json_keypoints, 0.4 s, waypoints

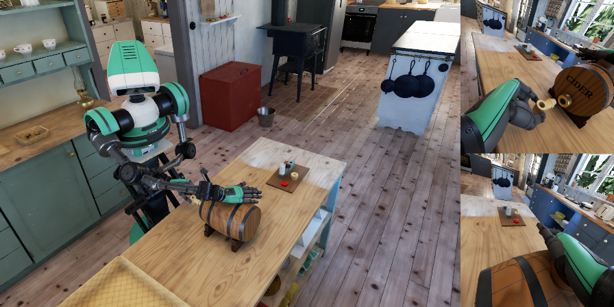R 641 26 938, -18 35 -92, 55 81 20, 28, tips 56 104 74, 26 140 101, 5 153 102, -18 145 97, -40 123 85. L 428 -43 872, 83 -13 -54, -17 -99 -3, 9, tips 15 -30 124, 16 -64 125, 6 -45 63, -10 -42 56, -22 -42 51. Base. Camera 1286 -673 1809, -58 60 -55, 74 67 -4
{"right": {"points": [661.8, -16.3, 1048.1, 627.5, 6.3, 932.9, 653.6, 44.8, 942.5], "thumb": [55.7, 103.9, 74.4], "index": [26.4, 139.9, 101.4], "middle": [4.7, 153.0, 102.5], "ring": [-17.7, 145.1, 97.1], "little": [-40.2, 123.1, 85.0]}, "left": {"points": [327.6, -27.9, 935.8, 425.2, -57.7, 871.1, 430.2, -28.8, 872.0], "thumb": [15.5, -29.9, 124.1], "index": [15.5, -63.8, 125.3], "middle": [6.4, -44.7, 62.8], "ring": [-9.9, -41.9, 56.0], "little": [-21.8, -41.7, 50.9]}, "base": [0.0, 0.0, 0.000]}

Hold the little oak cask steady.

{"right": {"points": [657.7, -17.3, 1035.9, 624.0, 8.2, 921.2, 650.8, 45.9, 931.4], "thumb": [53.6, 105.0, 74.3], "index": [26.3, 143.3, 97.0], "middle": [4.8, 153.1, 102.3], "ring": [-17.8, 145.1, 97.1], "little": [-40.3, 123.1, 84.9]}, "left": {"points": [349.0, -36.7, 926.0, 448.8, -62.9, 863.8, 452.2, -43.2, 864.2], "thumb": [16.2, -43.5, 120.4], "index": [17.4, -50.5, 121.4], "middle": [6.3, -44.2, 63.3], "ring": [-10.4, -41.5, 56.7], "little": [-21.3, -41.2, 51.1]}, "base": [0.0, 0.1, 0.000]}
